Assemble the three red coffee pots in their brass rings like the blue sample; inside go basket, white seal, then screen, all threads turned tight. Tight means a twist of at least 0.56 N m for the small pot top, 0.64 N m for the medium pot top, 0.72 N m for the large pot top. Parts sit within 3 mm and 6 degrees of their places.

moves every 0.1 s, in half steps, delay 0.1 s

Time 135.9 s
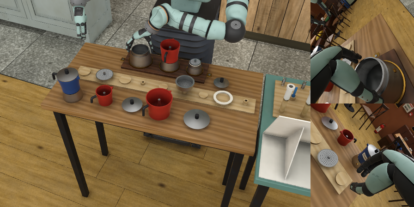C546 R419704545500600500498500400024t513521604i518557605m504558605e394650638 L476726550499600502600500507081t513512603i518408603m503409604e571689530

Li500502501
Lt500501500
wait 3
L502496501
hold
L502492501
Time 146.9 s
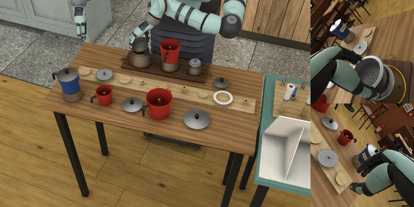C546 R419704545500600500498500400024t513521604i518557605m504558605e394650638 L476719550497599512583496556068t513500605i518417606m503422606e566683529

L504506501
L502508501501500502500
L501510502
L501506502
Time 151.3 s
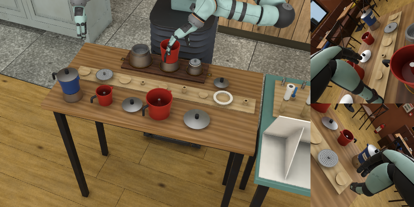C546 R419704545500600500498500400024t513521604i518557605m504558605e394650638 L521704518491600502583507555081t512511603i518411604m503410606e618672533

L589498439498500494500
L589498439e557484538
L587498440499500496500e548490536
L586504442499498496500e540488532
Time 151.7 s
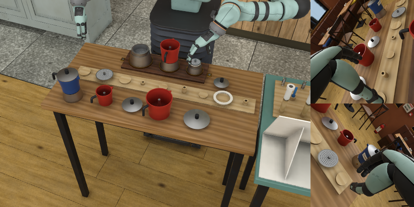C546 R419704545500600500498500400024t513521604i518557605m504558605e394650638 L541704504494600501583505555081t512511603i518411604m503410606e632668542

L584514443498498494500
L576536447
L566556454497500497500
L547574468496500495500
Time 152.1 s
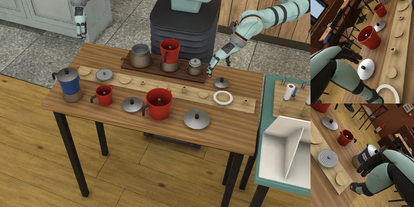C546 R419704545500600500498500400024t513521604i518557605m504558605e394650638 L557712492496600500583503556081t512511603i518411604m503410606e638669548

L530582481
L514578492499500496500
L506564498
L502534501
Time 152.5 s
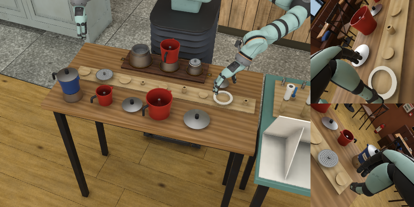C546 R419704545500600500498500400024t513521604i518557605m504558605e394650638 L562729489499600500583501555081t512511603i518411604m503410606e637677549

L501508504
hold
hold
L500518500
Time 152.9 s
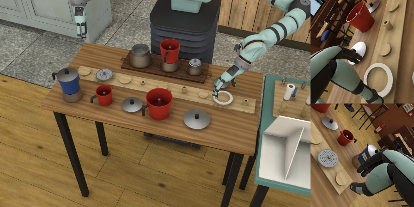C546 R419704545500600500498500400024t513521604i518557605m504558605e394650638 L562731489499600499583501555081t512511603i518411604m503410606e637678549

L500540500
L499542502
L501532502
L501516502
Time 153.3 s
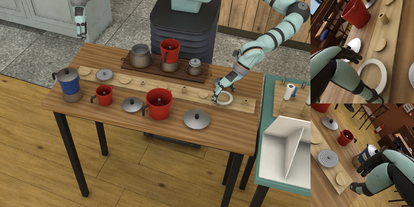C546 R419704545500600500498500400024t513521604i518557605m504558605e394650638 L562740489499600500583501556081t512511603i518411604m503410606e636683549

L501502502
L501498502
Lt500498501m500503500
Lt500492501i500505501m500508499
Lt500490501i500509501m500510499
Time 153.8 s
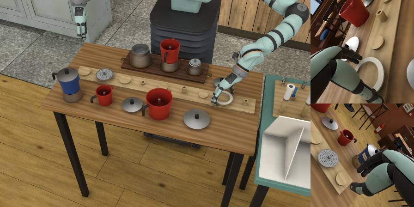C546 R419704545500600500498500400024t513521604i518557605m504558605e394650638 L562740489499600499583501556079t512507604i518414605m503416605e636683549

L501496502t500495501i500509501m500505500
Lt500501501i500504501
Lt500499502m500502501
L501494502t500497501
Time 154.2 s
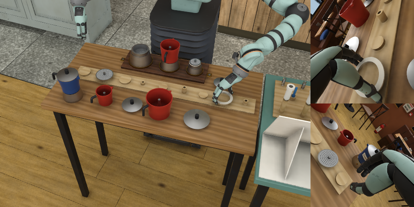C546 R419704545500600500498500400024t513521604i518557605m504558605e394650638 L562740489499600499583501556075t513506604i518419605m503419605e636683549

L501474502
L501450502t500497501i500502500
L497428505i500503500m501502500
L490412509
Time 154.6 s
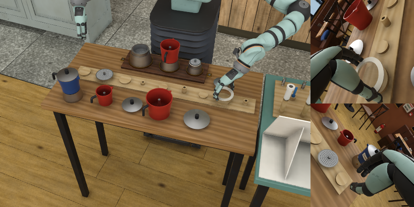C546 R419704545500600500498500400024t513521604i518557605m504558605e394650638 L561731489499600499583501556074t513506605i518419605m503419606e637678549

L482404516t500496501
L471404523
L455416533
L440434544
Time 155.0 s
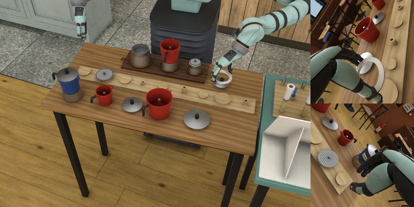C546 R419704545500600500498500400024t513521604i518557605m504558605e394650638 L553709496499600499583501556074t513506605i518419605m504420606e637668546

L428456554
L419478560
L416490561
L416496561
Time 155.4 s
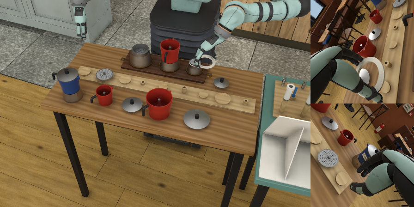C546 R419704545500600500498500400024t513521604i518557605m504558605e394650638 L535705508500600499583501556074t513506605i518419605m504420606e628668538

L418496563
L418496563
L416498563500498500500
L416498563
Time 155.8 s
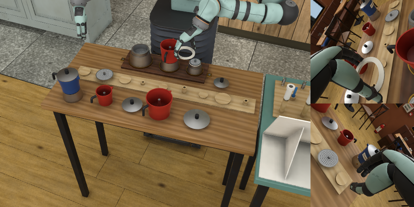C546 R419704545500600500498500400024t513521604i518557605m504558605e394650638 L518705520500600499583501556073t513506605i518419605m504420606e611671529

L417496561
L417496561e400512478
L418496563
L418498563
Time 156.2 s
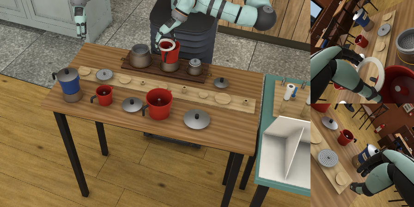C546 R419704545500600500498500400024t513521604i518557605m504558605e394650638 L499705533500600499583501557073t513506605i518419605m504420606e589672524

L420504562
L421512560
L430528553
L442544546
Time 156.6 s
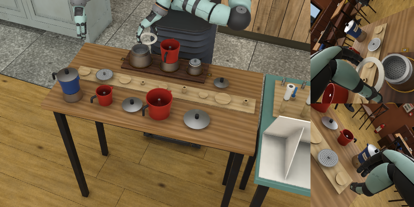C546 R419704545500600500498500400024t513521604i518557605m504558605e394650638 L481709546500600499582500557073t513506605i518419605m504420606e567673525

L465552529
L485552515
L499534504
Lt501497501m499502500
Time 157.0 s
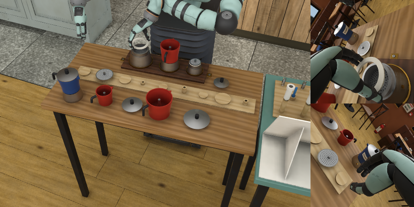C546 R419704545500600500498500400024t513521604i518557605m504558605e394650638 L476720550500600499583501556073t513506605i518419605m504420606e562680529

L502498501
L501496502501500502500
hold
hold
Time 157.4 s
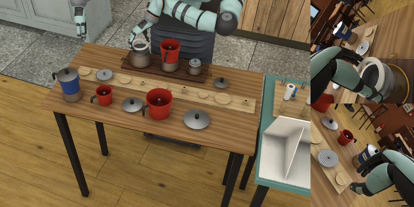C546 R419704545500600500498500400024t513521604i518557605m504558605e394650638 L476720550499600499583501556074t513506605i518419605m503420606e562681529

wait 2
L504498501
hold
Lt499497501
hold
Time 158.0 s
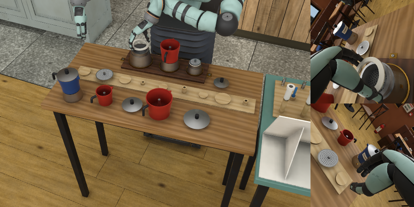C546 R419704545500600500498500400024t513521604i518557605m504558605e394650638 L476720550499600499583501556074t513506605i518419605m503420606e562681529

hold
L502506501495500497500
L502516499491500496500
L502518499493500498500
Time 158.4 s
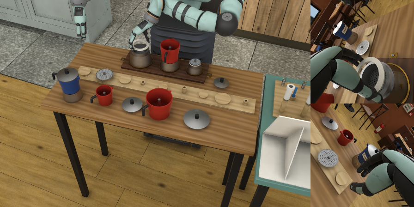C546 R419704545500600500498500400024t513521604i518557605m504558605e394650638 L476721550500600497583501556074t513506605i518419605m503420606e561681529

L504518501
L502510501
L502500501
hold
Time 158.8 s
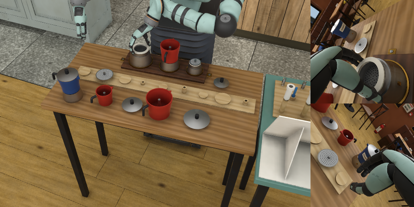C546 R419704545500600500498500400024t513521604i518557605m504558605e394650638 L476725550501600495583502556074t513506605i518419605m503420606e561683530

hold
Lt499498501m501501500
Lt500499500i500501500m500501500
Lt500501500i500499500m500499500
Li500498500m500498500
Lt500502500i500498500m500497500
